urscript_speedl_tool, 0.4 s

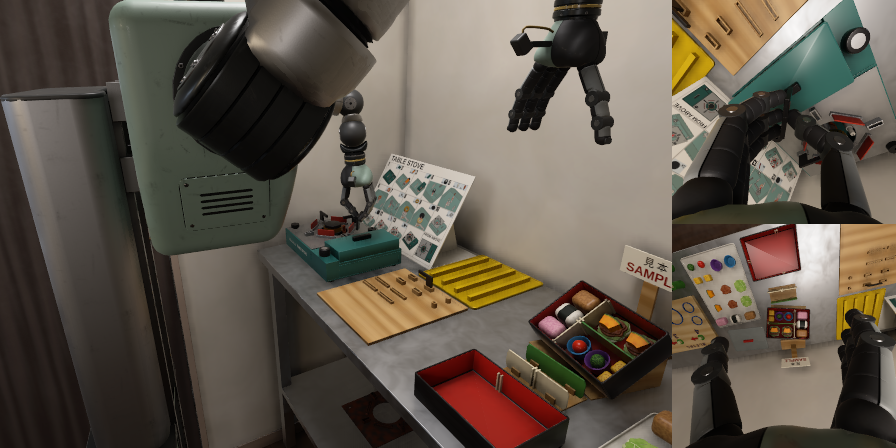R 335 98 671, 0 100 0, -34 0 94, 126, tips 0 -75 145, 23 74 147, 0 74 147, -23 74 147. L 59 412 1204, 8 100 -3, -96 8 26, 0, tips 0 11 144, 23 -6 147, 0 -7 146, -23 -8 146. Base. Camera 1432, -1 34 94, 100 3 0

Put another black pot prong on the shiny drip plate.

speedl(in_tool([0.000, 0.001, 0.000, 0.00, 0.00, 0.00]), a=5) # right
rq_move(0) # right
set_thumb([0.000, 0.000, 0.000]) # right
set_index([0.000, 0.000, 0.000]) # right
set_middle([0.000, 0.000, 0.000]) # right
set_ring([0.000, 0.000, 0.000]) # right
speedl(in_tool([-0.082, 0.256, -0.008, 0.02, 0.10, 1.21]), a=5) # left
rq_move(255) # left
set_thumb([0.000, 0.000, 0.000]) # left
set_index([0.000, 0.002, -0.004]) # left
set_middle([0.000, 0.004, -0.002]) # left
set_ring([0.000, 0.000, 0.000]) # left
set_base([0.000, 0.000, 0.000])
